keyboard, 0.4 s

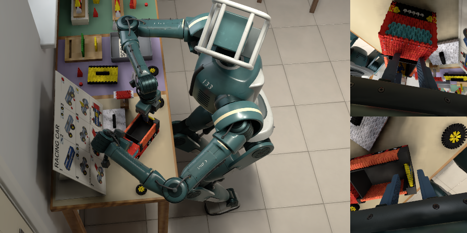R -59 1572 993, 0 100 0, 53 0 85, 34. L -148 1568 868, 31 82 48, -85 0 53, 34. Base. Camera 1673, 3 85 53, 100 -3 0

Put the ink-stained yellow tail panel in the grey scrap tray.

R> f17 x27
